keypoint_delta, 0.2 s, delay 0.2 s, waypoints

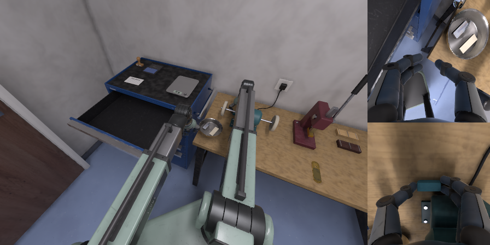R 377 739 740, 4 99 9, 94 0 -35, 46, tips 0 -32 146, 12 31 147, -12 32 147. L 36 661 509, 16 94 30, 98 -19 6, 24, tips 0 21 145, 12 -20 146, -12 -20 146. Camera 1583, 0 75 66, 100 0 0

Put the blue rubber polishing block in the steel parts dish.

R500499500515501495486501506t500511497i500493498m500492498 L500500499501500501501500501t500500500i500499500m500499500
